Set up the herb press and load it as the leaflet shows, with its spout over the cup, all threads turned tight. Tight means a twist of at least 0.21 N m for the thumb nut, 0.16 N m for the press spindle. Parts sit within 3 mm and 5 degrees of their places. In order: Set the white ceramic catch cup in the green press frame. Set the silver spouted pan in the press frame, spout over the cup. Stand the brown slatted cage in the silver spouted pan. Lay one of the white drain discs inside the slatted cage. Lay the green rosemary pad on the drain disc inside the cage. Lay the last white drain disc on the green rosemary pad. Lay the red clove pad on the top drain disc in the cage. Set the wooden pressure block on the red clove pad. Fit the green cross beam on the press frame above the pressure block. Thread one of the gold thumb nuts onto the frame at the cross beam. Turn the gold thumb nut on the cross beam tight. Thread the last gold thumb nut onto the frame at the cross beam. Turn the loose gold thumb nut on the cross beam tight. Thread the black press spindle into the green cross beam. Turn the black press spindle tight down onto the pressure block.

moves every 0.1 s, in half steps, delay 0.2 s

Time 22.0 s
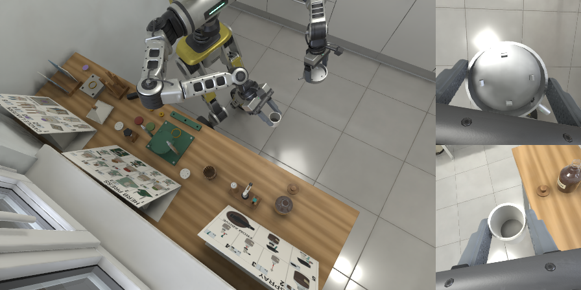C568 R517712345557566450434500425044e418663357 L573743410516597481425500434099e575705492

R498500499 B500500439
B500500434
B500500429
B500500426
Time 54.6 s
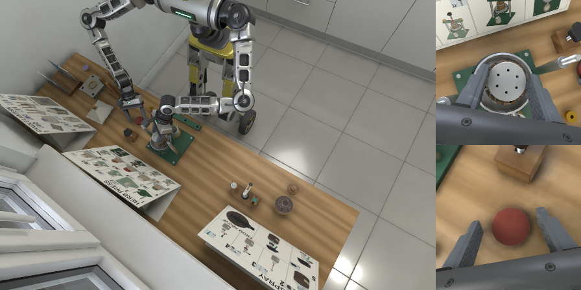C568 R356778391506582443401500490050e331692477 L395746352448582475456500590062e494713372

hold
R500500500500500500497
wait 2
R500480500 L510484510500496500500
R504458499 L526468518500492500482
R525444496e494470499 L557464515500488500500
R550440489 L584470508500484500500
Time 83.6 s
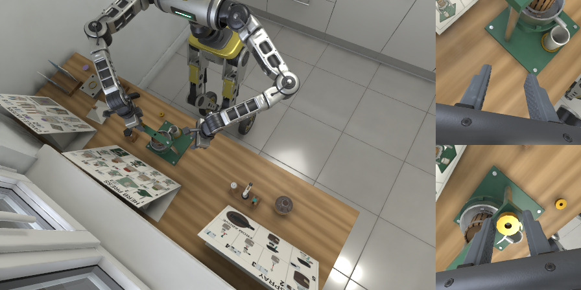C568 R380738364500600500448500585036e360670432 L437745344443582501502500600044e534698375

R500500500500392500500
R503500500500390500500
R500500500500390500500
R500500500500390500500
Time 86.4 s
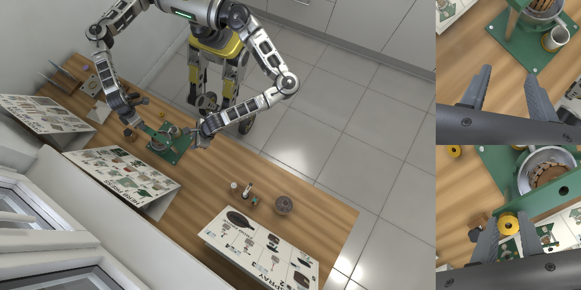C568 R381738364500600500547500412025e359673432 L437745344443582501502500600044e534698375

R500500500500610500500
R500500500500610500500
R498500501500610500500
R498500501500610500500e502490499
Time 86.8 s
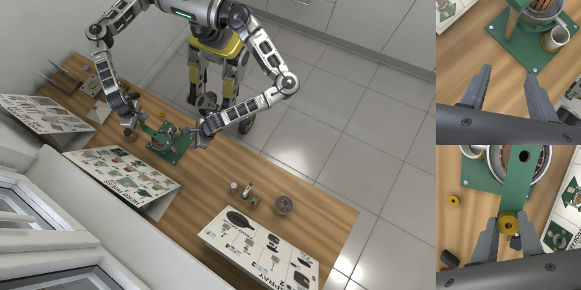C568 R381738364500600500456500410025e359673432 L437745344443582501502500600044e534698375

R498500501500610500500
R501500502500610500500
R501500502500610500500
R501500502500610500500
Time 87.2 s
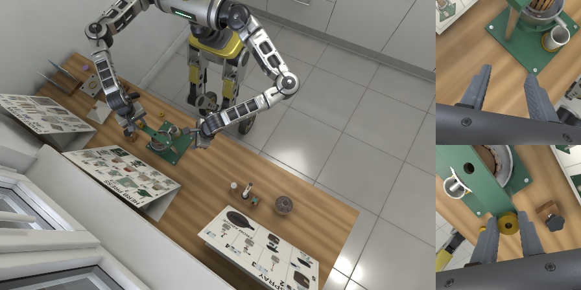C568 R381738364500600500407500463025e359671432 L437745344443582501502500600044e534698375

R501500502500610500500
R501500502500608500500
R501500502500608500500
R501500502500610500500
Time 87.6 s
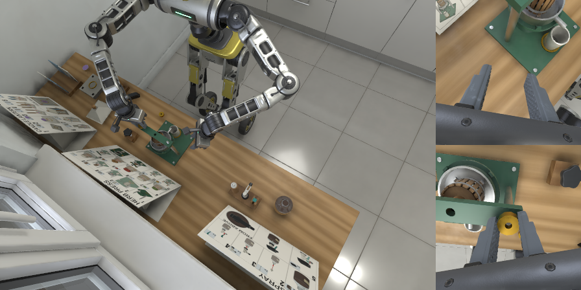C568 R380738364500600500410500544025e359670432 L437745344443582501502500600044e534698375

R501500502500610500500
R501500502500610500500e503486500
R501500502500610500500
R501500502500610500500
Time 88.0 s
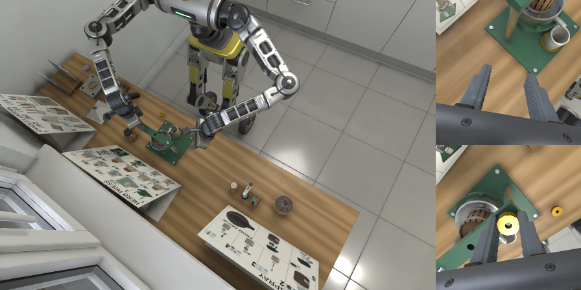C568 R380738364500600500483500598025e360669432 L437745344443582501502500600044e534698375

R501500502500608500500
R503500500500608500500
R503500500500602500500
R503500500500566500500
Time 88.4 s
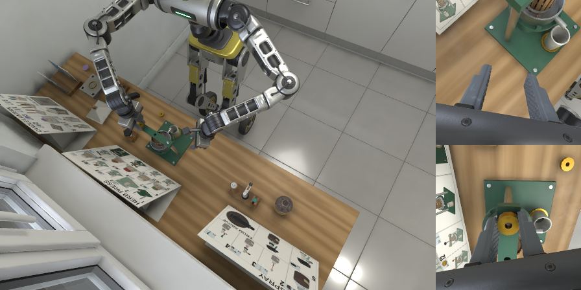C568 R380738364500600500552500585025e360667431 L437745344443582501502500600044e534698375

R502500499500516500511
R502500499500458500500
R500500500500412500500
R498500501500394500500
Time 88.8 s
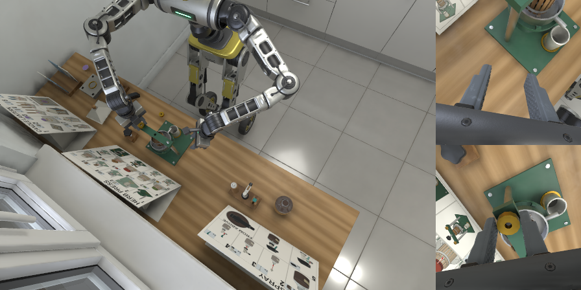C568 R381738364500600500557500582036e361667431 L438745344443582501502500600044e534698375

R500500500500392500500
R500500500500390500500
R499500498500390500500
R500500500500390500500
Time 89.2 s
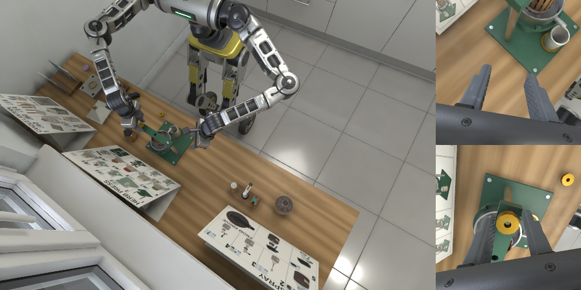C568 R381738364500600500488500599036e360669431 L437745344443582501502500600044e534698375

R500500500500390500500
R500500500499392498500
R500500500499392498500
R500500500500390500500
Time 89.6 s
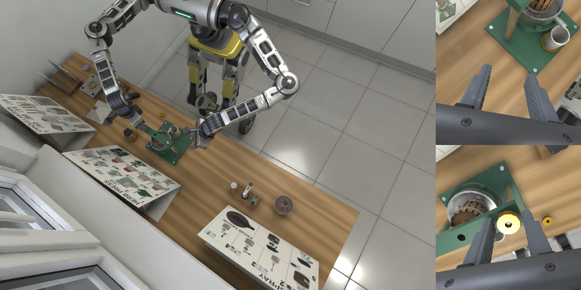C568 R381738364500600500413500549036e359671432 L437745344443582501502500600044e534698375

R500502500498390501500
R500502500498390501500e498498501
R500500500500390500500
R500498500500392500500
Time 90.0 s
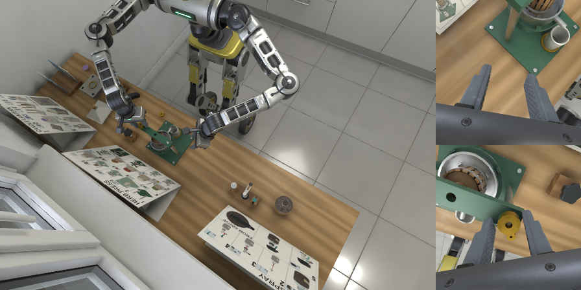C568 R381738364500600500405500468036e359671432 L437745344443582501502500600044e534698375

R500500500500392500500
R500500500500390500500
R500500500500390500500
R500500500500390500500
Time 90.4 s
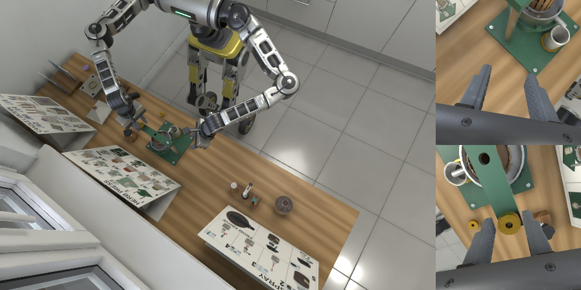C568 R381738364500600500451500413036e359672432 L437745344443582501502500600044e534697375

R500500500500390500500
R498500501500392500500
R499500498500392500500
R500500500500390500500
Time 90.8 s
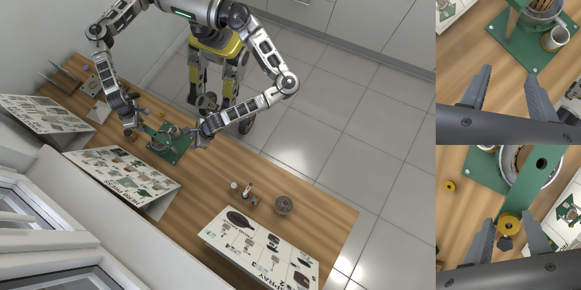C568 R381738364500600500531500405036e358674432 L437745344443582501502500600044e534697375

R500500500500390500500
R500500500500390500500
R500500500500398500483
R500500500500436500500
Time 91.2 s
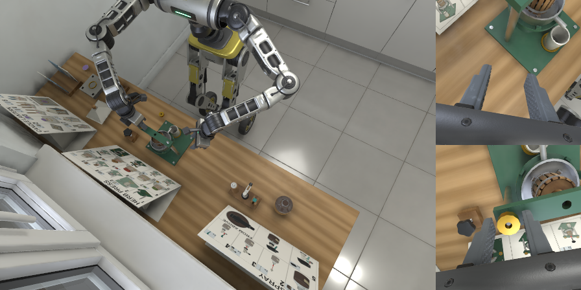C568 R381738364500600500592500460036e358675432 L437745344443582501502500600044e534697375

R500500500500476500500
hold
hold
R500500500500546500490
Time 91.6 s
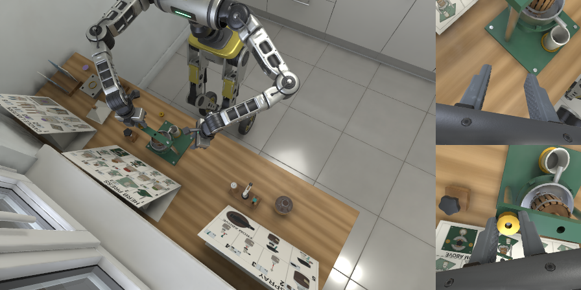C568 R381738364500600500599500488027e358675432 L437745344443582501502500600044e534697375

R500500500500594500500
R500500500500608500500e502490499 Le499500498
R500500500500608500500
R500500500500610500500
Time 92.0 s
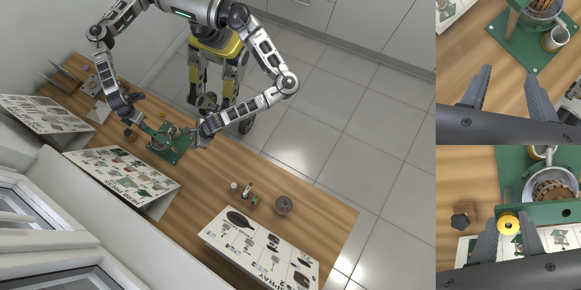C568 R381738364500600500578500438026e359674432 L437745344443582501502500600044e534697375

R500500500500610500500
R500500500500610500500
R500500500500610500500
R500500500500610500500
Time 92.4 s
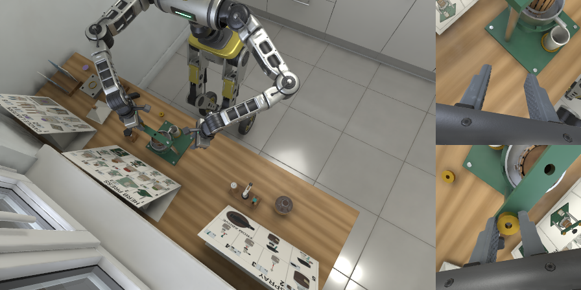C568 R381738364500600500506500400026e359673432 L437745344443582501502500600044e534697375

R500500500500610500500
R500500500500610500500
R500500500502610499500
R500500500502610499500
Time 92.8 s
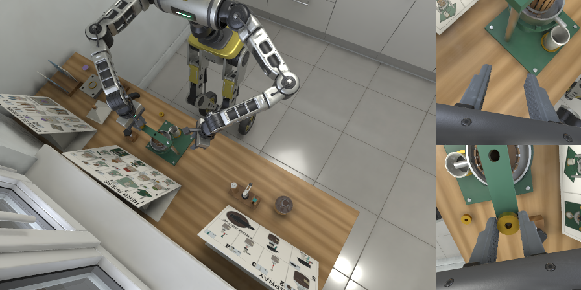C568 R381738364500600500430500429026e359672432 L437745344443582501502500600044e534697375

R501500502500610500500
R501500502500610500500e502490499
R501500502500610500500
R501500502500610500500
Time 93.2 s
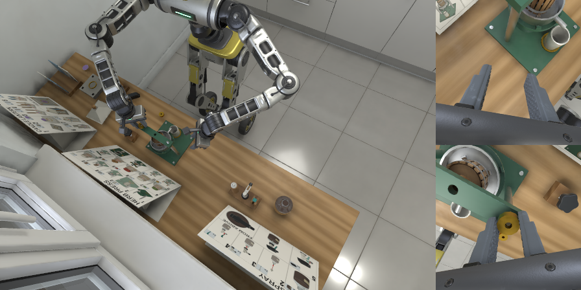C568 R381738364500600500400500504026e359671432 L437745344443582501502500600044e534697375

R501500502500608500500
R501500502500608500500
R501500502499610498500
R501500502499610498500
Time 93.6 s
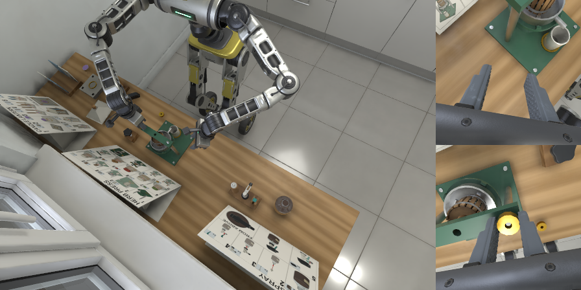C568 R380739364499600500436500577026e359670432 L437745344443582501502500600044e534697375

R501500502500610500500e504486499
R501500502500610500500
R501500502500610500500
R501500502500610500500
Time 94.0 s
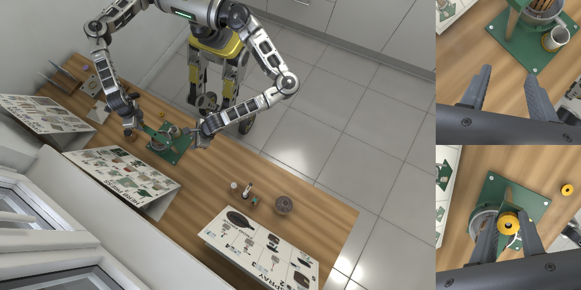C568 R380739364499600500524500597026e360668431 L437745344443582501502500600044e534698375

R501500502499602498500
R501500502499564498500
R500500500500516500510
R500500500500458500500
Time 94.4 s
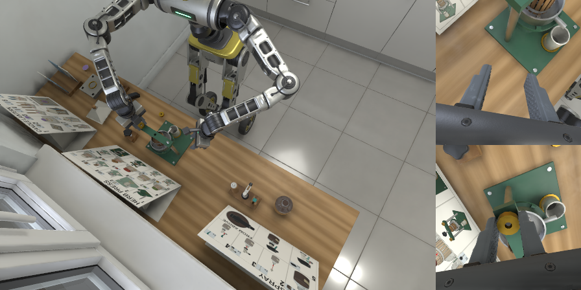C568 R380739364500600500574500567026e360666431 L437745344443582501502500600044e534697375

R500500500500412500500
R500502500500394500500
R500500500500392500500
R500500500500392500500
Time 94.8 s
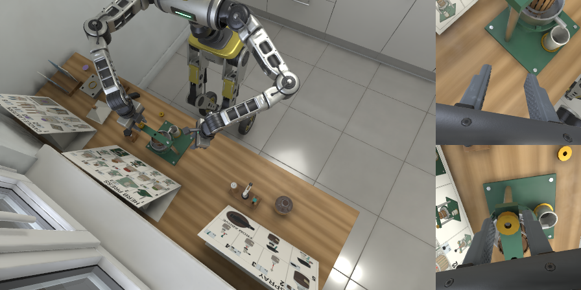C568 R381739364500600500519500598036e360668432 L437745344443582501502500600044e534697375

R500500500500390500500
R500500500500390500500
R500500500500390500500
R500500500500390500500
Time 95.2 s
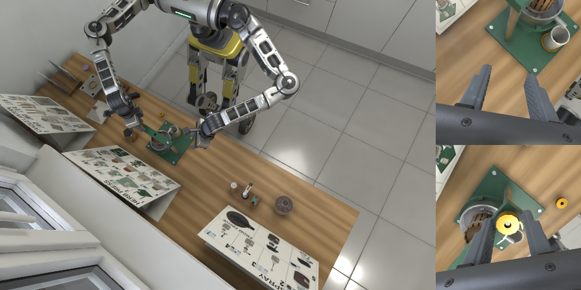C568 R381739364500600500449500586036e359670432 L437745344443582501502500600044e534697375

R500500500498392501500
R500500500498392501500
R500500500500390500500
R499500498500390500500
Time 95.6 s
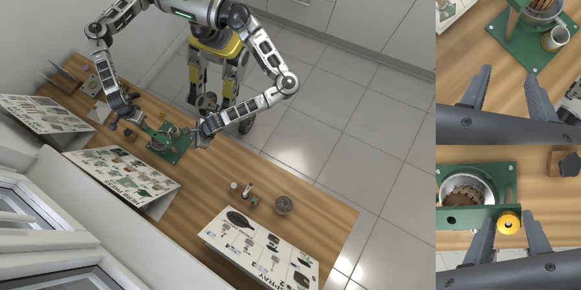C568 R381739364500600500402500520036e359671432 L437745344443582501502500600044e534697375

R500500500500390500500
R500500500500390500500
R500500500500390500500e502496499
R500500500500392500500
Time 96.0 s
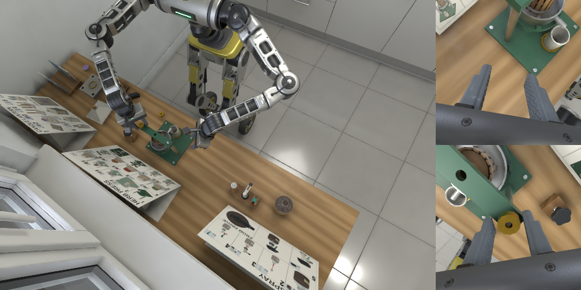C568 R381739364500600500426500433036e359673432 L437745344443582501502500600044e534697375

R500500500500392500500
R500500500500390500500
R500500500500390500500
R500500500500390500500
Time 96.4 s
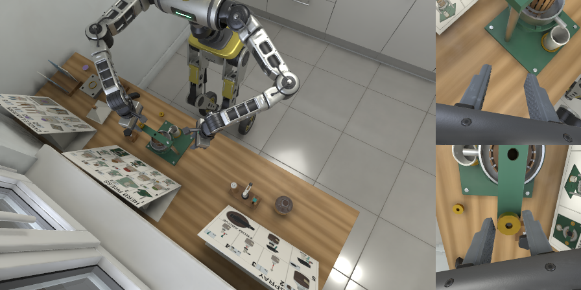C568 R381739364500600500490500401036e359673432 L437745344443582501502500600044e534698375

R500500500500390500500
R500500500500392500500
R500500500500392500500
R500500500500390500500
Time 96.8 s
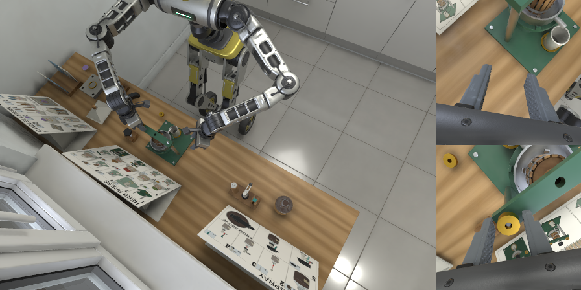C568 R381739364500600500567500426036e359674432 L437745344443582501502500600044e534698375

R500500500500398500483
R500500500500436500500
R500500500500476500500
R500500500
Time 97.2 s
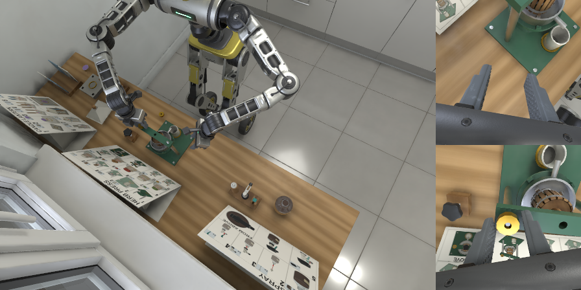C568 R381739364500600500599500486027e358675432 L437745344443582501502500600044e534698375

hold
R500500500500500500500
R500500500500500500490
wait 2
R500500500500546500500
R500500500500592500500
R500500500500608500500
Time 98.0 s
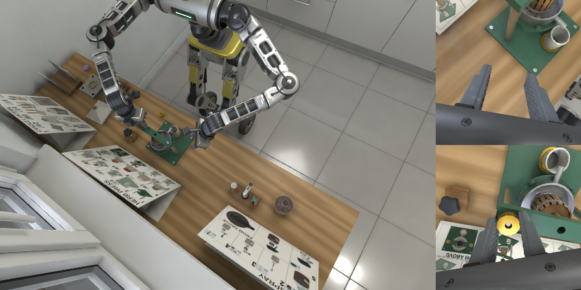C568 R381739364500600500598500483027e358675432 L437745344443582501502500600044e534698375

R500500500500610500500
R500500500500610500500e502492499
R500500500500610500500
R500500500500610500500
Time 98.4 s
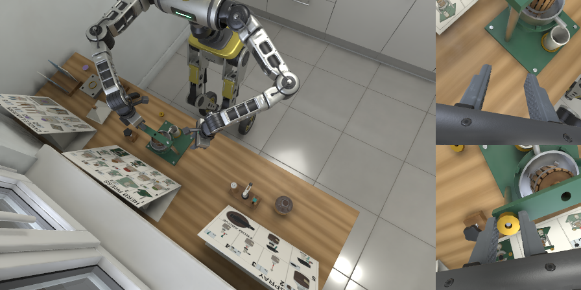C568 R381739364500600500555500416027e359674432 L437745344443582501502500600044e534698375

R500500500500610500500
R500500500500610500500
R500500500500610500500
R500500500500610500500
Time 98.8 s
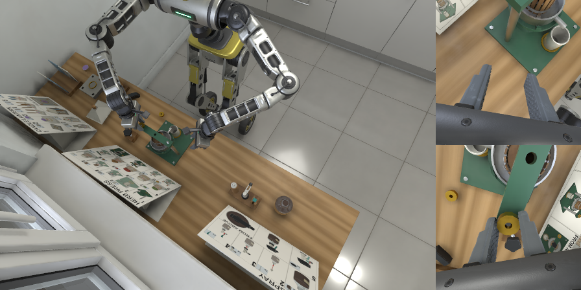C568 R381739364500600500474500403027e359673432 L437745344443582501502500600044e534697375

R500500500500610500500e501488502
R501500502500610500500
R501500502500610500500
R501500502500608500500
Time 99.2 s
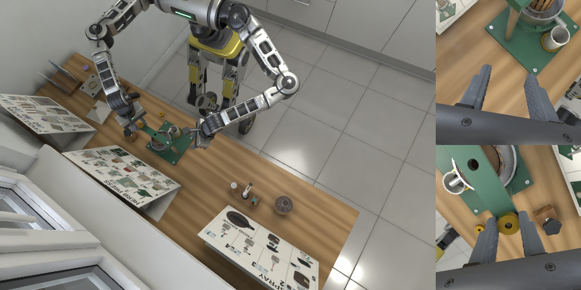C568 R381739364500600500411500454027e359671432 L437745344443582501502500600044e534697375

R501500502500608500500
R501500502500610500500
R501500502500610500500
R501500502500610500500
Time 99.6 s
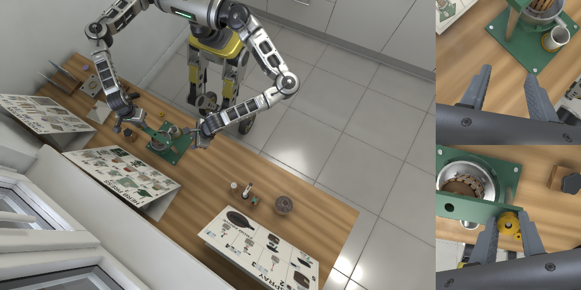C568 R380739364500600500411500545027e359671432 L437745344443582501502500600044e534697375

R501500502500610500500
R501500502500610500500
R501500502500608500500
R501500502500608500500
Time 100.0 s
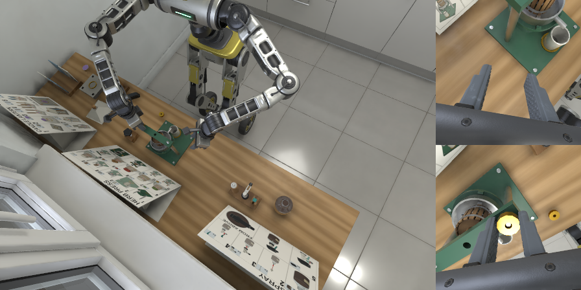C568 R380739364500600500464500593027e360670431 L437745344443582501502500600044e534697375

R501500502500610500500e504484499
R501500502500610500500
R503500500500602500500
R503500500500564500500
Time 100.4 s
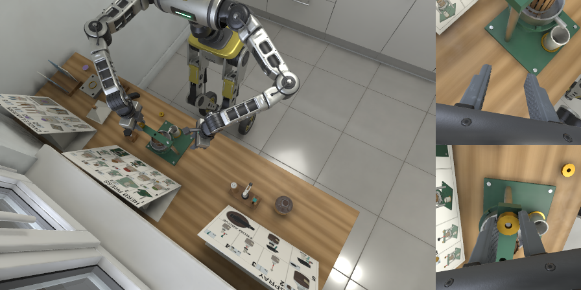C568 R380739364500600500545500590027e360667431 L437745344443582501502500600044e534697375

R500500500500516500510
R500500500500460500509
R500500500500414500500
R500500500500394500500
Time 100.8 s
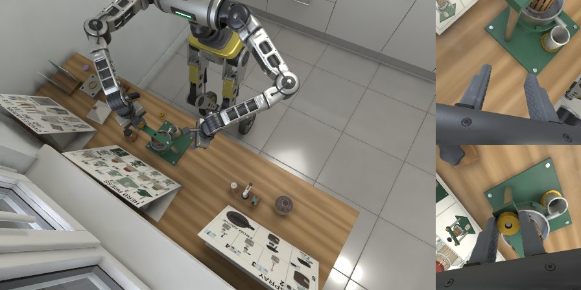C568 R381739364500600500571500570037e361667431 L437745344443582501502500600044e534697375

R500500500500390500500
R500500500500390500500
R500500500500390500500
R500500500499390498500
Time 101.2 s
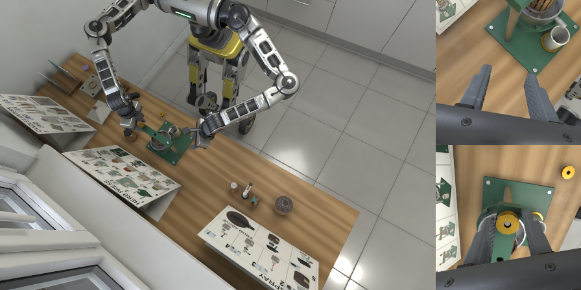C568 R381739364500600500499500600036e360669431 L437745344443582501502500600044e534697375

R499500498499390498500
R500500500498390501500
R500500500498392501500
R500500500500392500500
